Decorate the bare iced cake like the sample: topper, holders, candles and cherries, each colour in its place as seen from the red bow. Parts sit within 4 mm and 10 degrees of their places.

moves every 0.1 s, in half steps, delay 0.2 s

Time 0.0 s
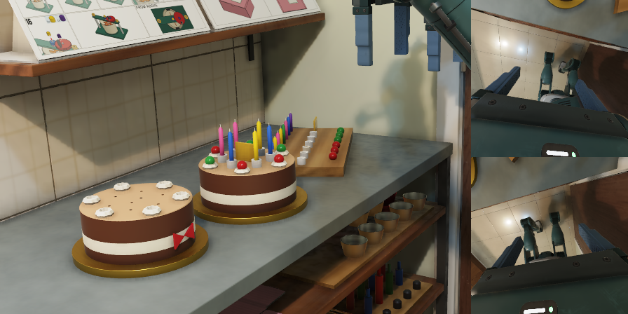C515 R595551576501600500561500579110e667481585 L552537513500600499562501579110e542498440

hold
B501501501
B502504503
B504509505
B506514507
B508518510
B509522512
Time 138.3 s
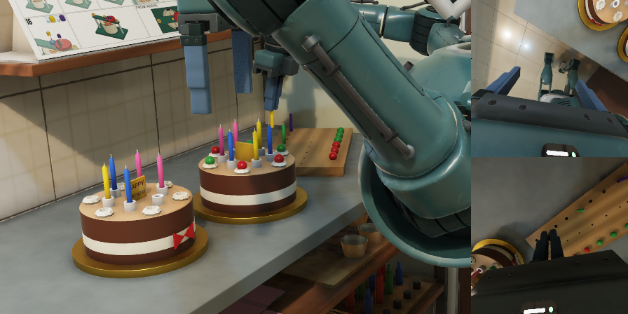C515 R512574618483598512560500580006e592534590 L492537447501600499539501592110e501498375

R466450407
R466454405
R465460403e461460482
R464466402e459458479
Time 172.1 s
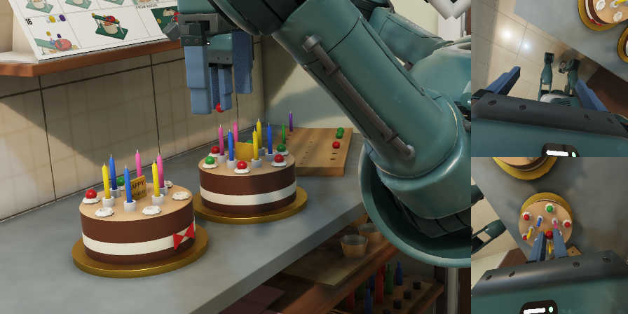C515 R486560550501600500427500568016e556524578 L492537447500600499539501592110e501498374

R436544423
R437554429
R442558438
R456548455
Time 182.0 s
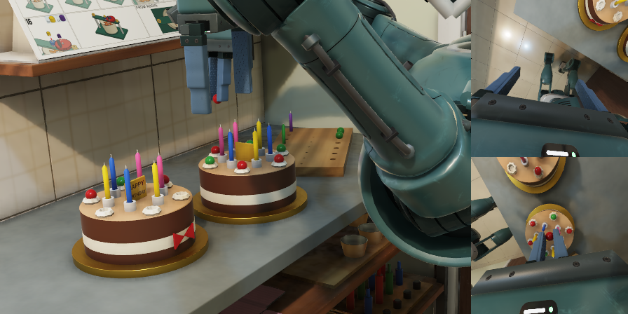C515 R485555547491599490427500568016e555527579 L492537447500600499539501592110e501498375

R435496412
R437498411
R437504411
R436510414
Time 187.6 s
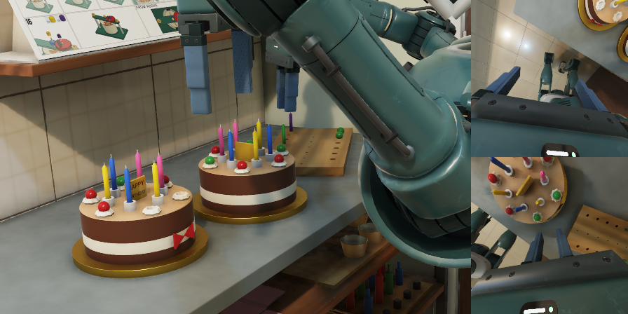C515 R520567573493600498469500595026e590538591 L492537447501600499539500592110e501498374

R555530591503524496500
R553530592501524497500
R551532593501522497500
R550532594501522497500
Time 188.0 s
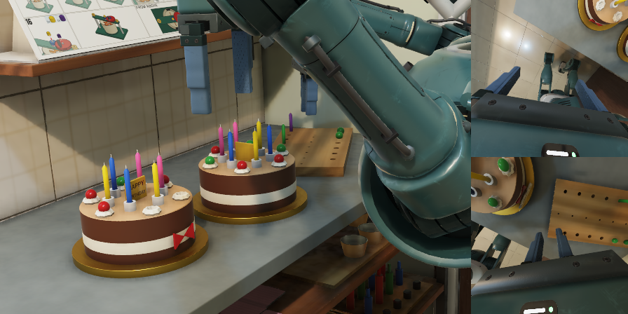C515 R532573593495600499487500599026e603544591 L492537447501600499539500592110e501498374

R546532596501522497500
R543534595501520497500
R541534594501520497500
R538534598501518497500
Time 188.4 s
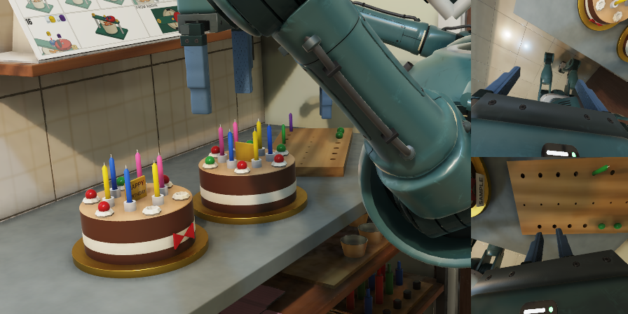C515 R543580614497600500504501600026e611548589 L492537447500600499539500592110e501498374

R534534598501516497500
R526534597501516497500e470488507 Le499500498
R520530585501512497500
R509518561502508499500
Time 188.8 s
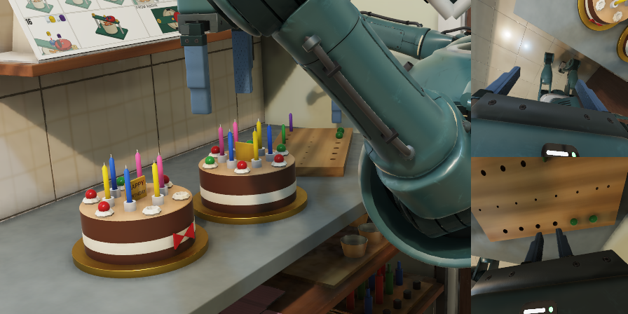C515 R551588635499600499517501599026e610549590 L492537447500600499539500592110e501498374

R503512535
R499504516503502501500
R498500505
R499500503
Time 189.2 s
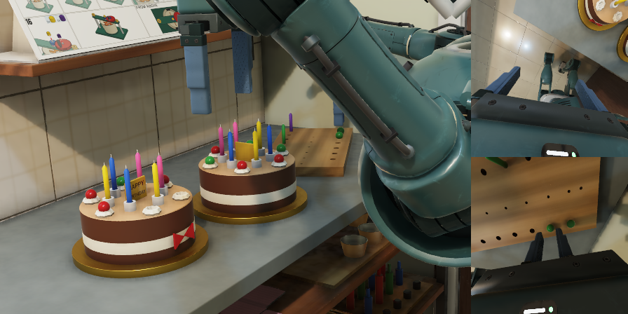C515 R554592646500600499522501597026e603547591 L492537447500600499539501592110e501498374

R498500501
hold
hold
R500514500
R500528500
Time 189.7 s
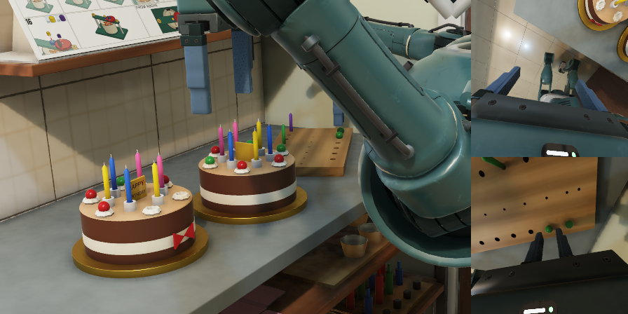C515 R554592647500600500523500597026e603547591 L492537447500600499539501592110e501498374

R500536500
R500532500
R500518500
hold
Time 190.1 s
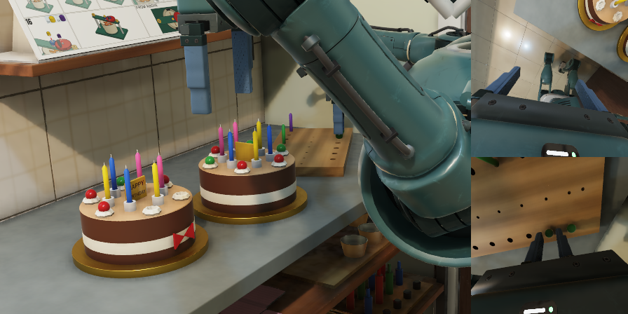C515 R554598647500600500523500597026e604548591 L492537447500600499539501592110e501498374

R499500498
R499500498500500500497
R500500500500500500496
R500502500
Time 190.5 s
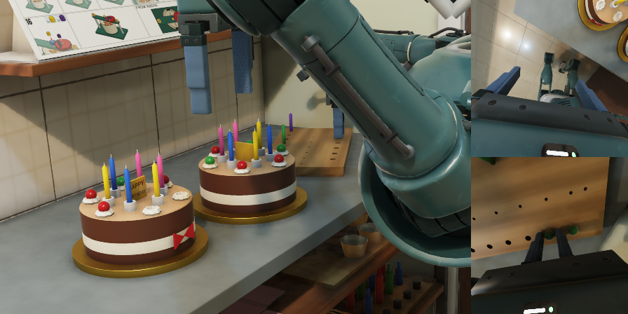C515 R554599646500600500523500597026e604549591 L492537447500600499539501592110e501498374

hold
hold
R500500500500500500497
hold
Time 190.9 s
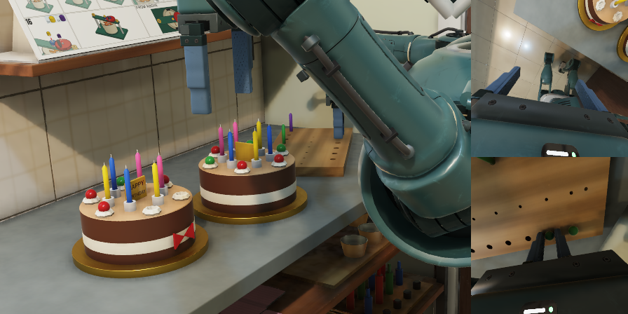C515 R554600646500600500523500597022e604549591 L492537447500600499539501592110e501498374

R500500500500500500497
hold
hold
R500500500500500500497
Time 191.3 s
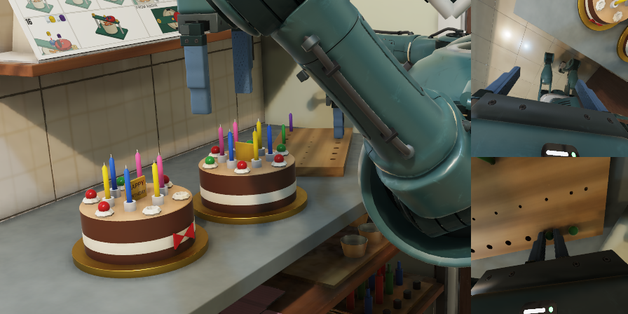C515 R554600646500600500523500597016e604549591 L492537447500600499539501592110e501498374

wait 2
R500488500
R495476496
R483466477
R470460457
R458452438
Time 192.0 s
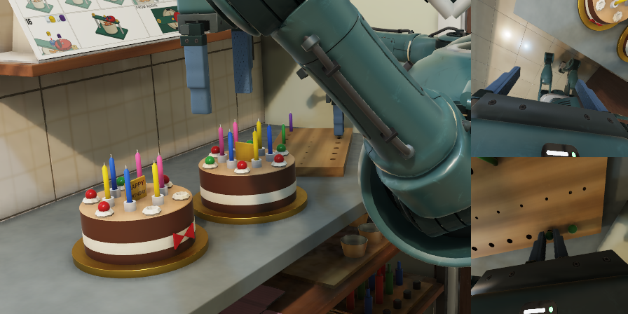C515 R553597646500600500523500597016e604548591 L492537447500600499539501592110e501498374

R448446423
R446448415
R447450413
R449450412
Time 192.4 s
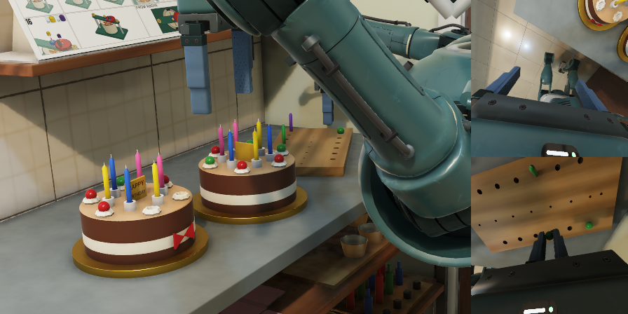C515 R545587634500600501523500597016e605547591 L492537447500600499539501592110e501498374

R448452410e476478501
R448456410
R449458407
R449462405
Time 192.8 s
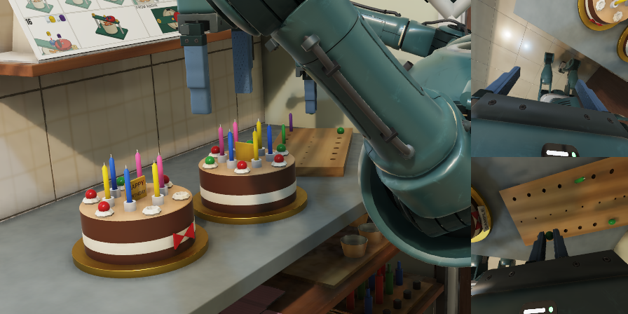C515 R533576614500600501523499597016e601544591 L492537447500600499539501592110e501498375

R449464405
R449468405e452470496
R450470402
R450472402
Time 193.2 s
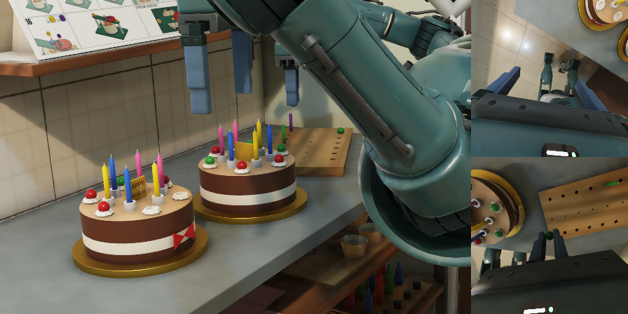C515 R522568594500600501523499597016e592540591 L492537447500600499539501592110e501498374

R450476402
R450482402
R449486400e431472477
R448490398e428468470
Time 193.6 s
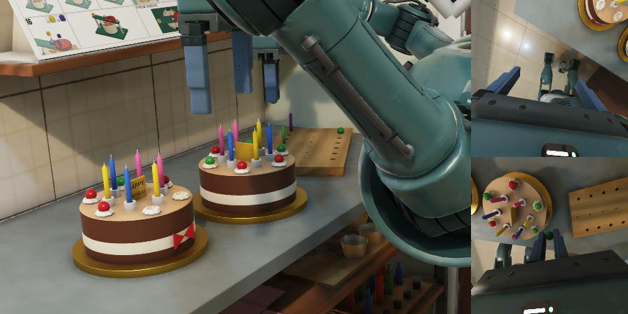C515 R511562573500600501523499597016e579533589 L492537447500600499539501592110e501498375

R448494398e425472465
R448502401e425476461
R448508401
R446516402
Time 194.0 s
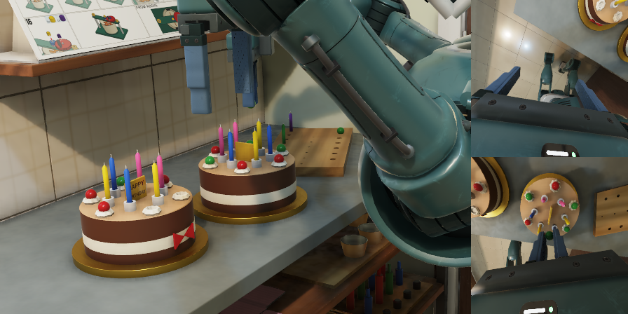C515 R501559553500600501523499597016e563527583 L492537447500600499539501592110e501498375

R445524405
R443532410
R441542414e433504443
R440554421e437510441
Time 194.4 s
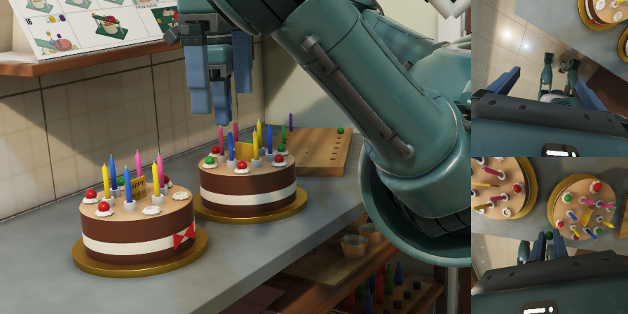C515 R488562529500600500523500597016e546524573 L492537447500600499539501592110e501498374

R444558432
R458550454
R473536474
R485520488
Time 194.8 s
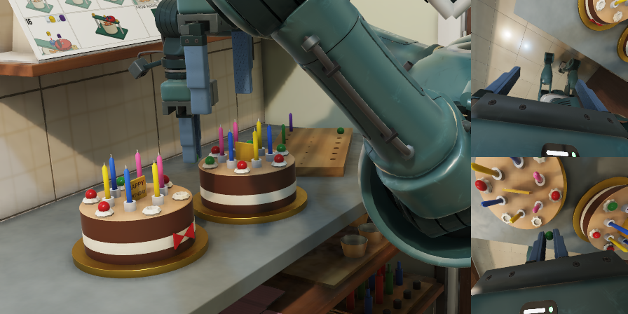C515 R475573512500600500523500597016e532527560 L492537447500600499539501592110e501498375

R494508497
hold
R500500500
hold
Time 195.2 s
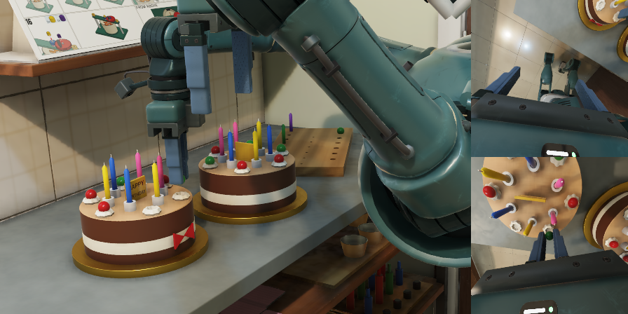C515 R471578508500600500523500597016e528529556 L492537447500600499539501592110e501498375

hold
R500508500
R501518497
R502522499
R500520500
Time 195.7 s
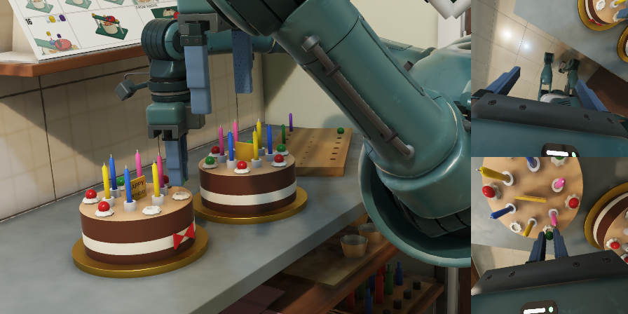C515 R471580508500600500523500597016e528530556 L492537447500600499539501592110e501498374

R500512500
hold
hold
hold
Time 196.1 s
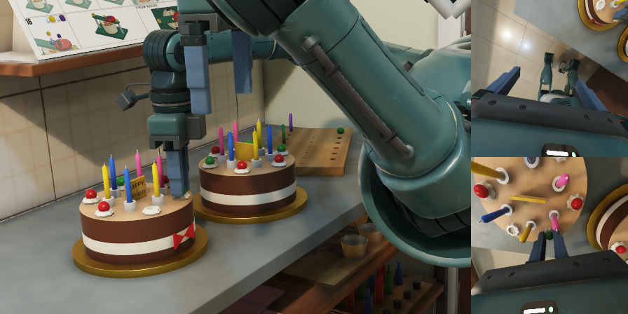C515 R471583508500600500523500597016e528532557 L492537447501600499539501592110e501498374

R500500500499498498510
hold
R500500500500500500500
hold
R501490502
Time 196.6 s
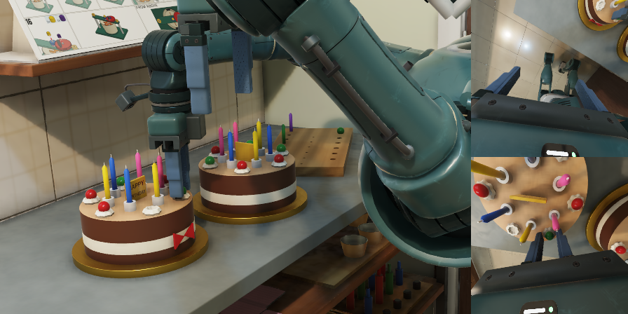C515 R471583508500600500522500598026e528532557 L492537447500600499539501592110e501498374

R501472502
R507450517
R518434538e526466520
R531432563e543466538
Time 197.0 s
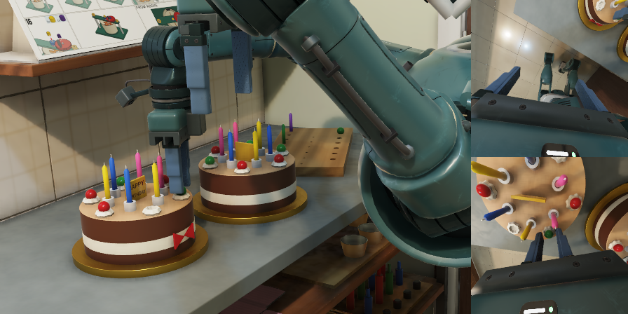C515 R471581508500600500522500597026e528531557 L492537447501600499539501592110e501498374

R539442579500502500500e551478550
R544456588e556488554
R547466593500506500500e561494556
R548476595500508500500e565500554
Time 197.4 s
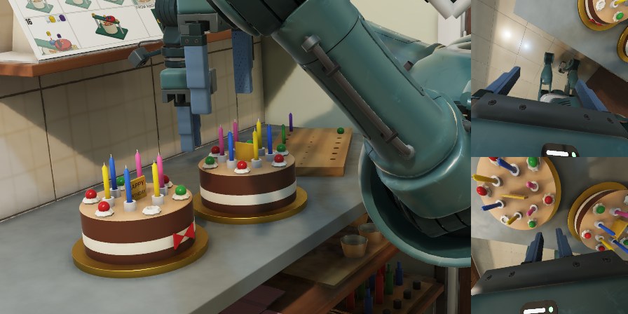C515 R477567520500600500523500597026e537525564 L492537447500600499539500592110e501498374

R549484596502508499500e567506550
R551492595501508497500e567510546
R551496595499510498500
R552500594500512500500
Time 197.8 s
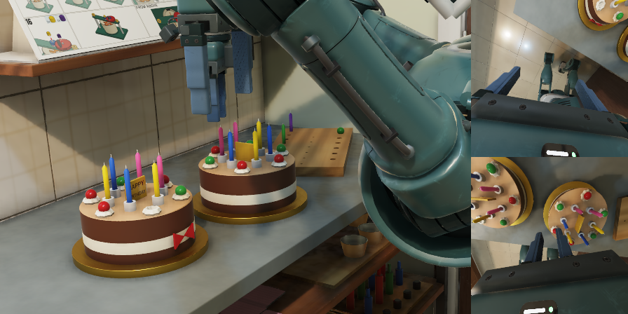C515 R488561541500600500528500596026e551525576 L492537447501600499539500592110e501498374

R552504594502512499500
R552508594502510499500
R552512594500510500500e568520525
R552516594500512500500e568520521
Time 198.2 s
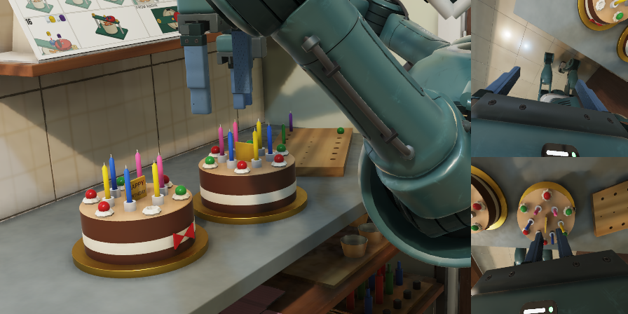C515 R499561561500600500535500594026e566529585 L492537447501600499539500592110e501498374

R551518593500512500500e565520515
R553522592502512499500
R553524592502512499500
R552528590500512500500
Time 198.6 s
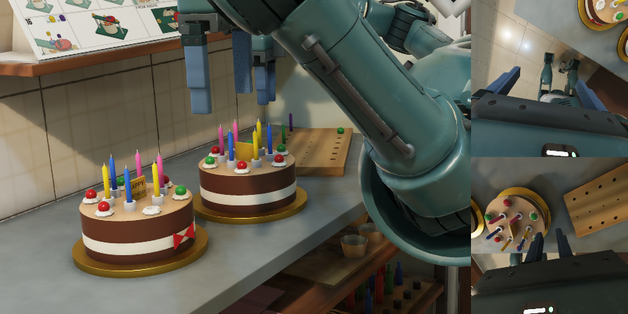C515 R511564582500600499543501590026e581534590 L492537447500600499539500592110e501498374

R552528590500510500500
R554530589502510499500
R553532587502510499500
R551534588500510500500
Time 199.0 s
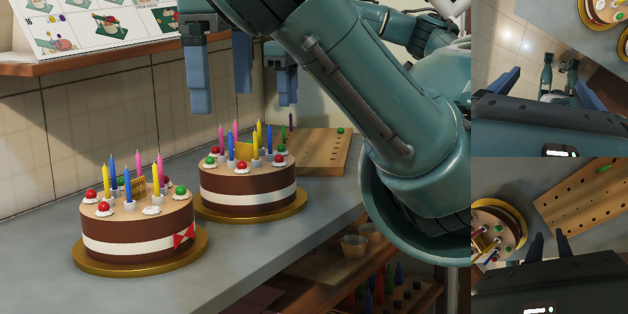C515 R523570602500600499551501586026e593540591 L492537447501600499539500592110e501498374

R551536588500510500500
R553536587502508499500
R553536587502506499500
R551536588500506500500
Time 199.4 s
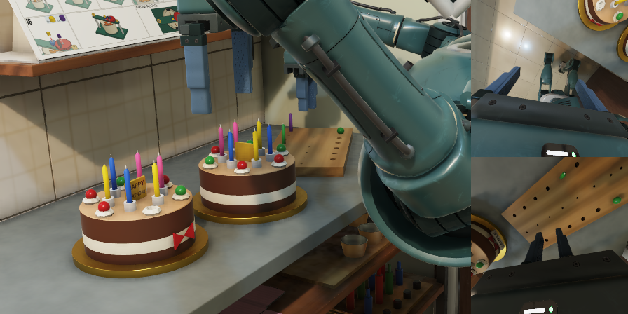C515 R534577621500600499557501582026e599544591 L492537447500600499539500592110e501498374

R551536588e496500500
R550536586e487496500
R548534586e471496502
R539526574
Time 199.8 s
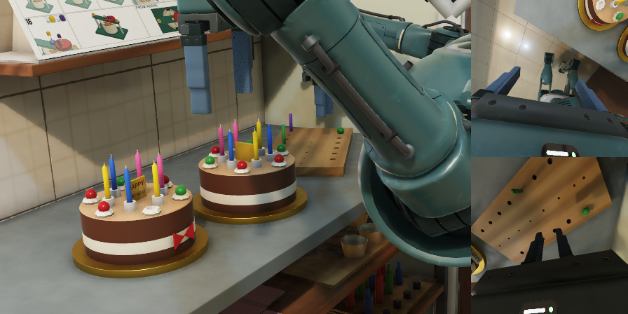C515 R546585640500600499560501580026e600545591 L492537447500600499539501592110e501498374

R528518553
R516510530
R506504515
hold
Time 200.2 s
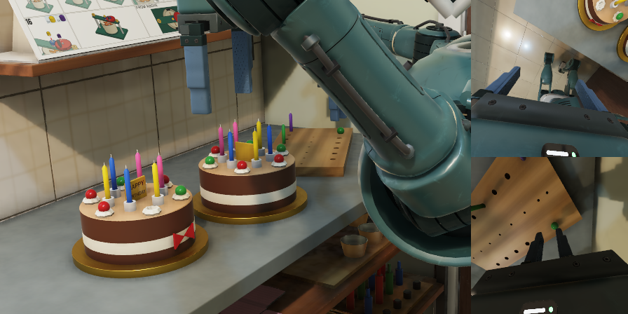C515 R555592656500600499560501580026e593545592 L492537447500600499539501592110e501498374

hold
hold
R498514501
R498528501
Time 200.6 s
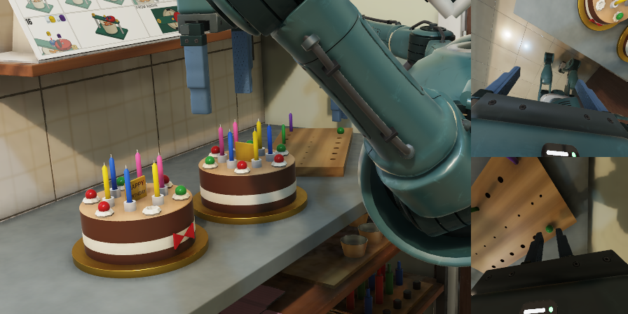C515 R556592657500600499560500580026e591545592 L492537447500600499539501592110e501498374

R499534503
R501530502501500502500
R500518500
hold
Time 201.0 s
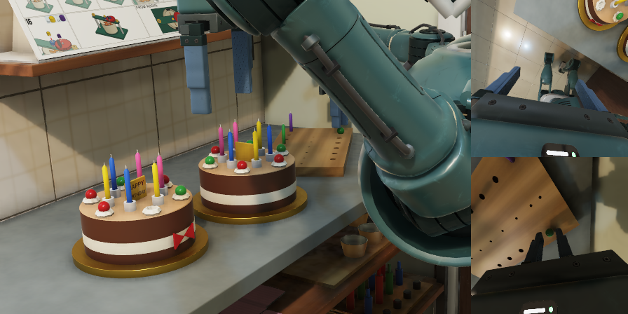C515 R556597658500600499560500580026e591546592 L492537447500600499539501592110e501498374

hold
R500500500500500500497
R500502500500500500496
hold
